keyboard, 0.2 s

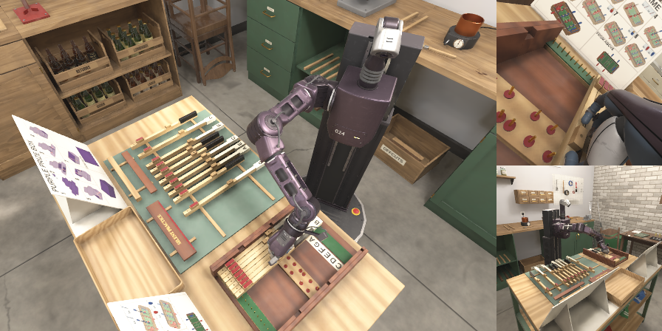R 105 918 361, -1 100 0, -76 -1 -65, 24, tips 14 14 91, 14 64 91, 6 37 61, -8 34 54, -18 33 47. Base. Camera 967, 0 78 62, 100 0 0

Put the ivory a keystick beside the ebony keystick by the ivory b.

> a2 r16 w3 little 0 0 2
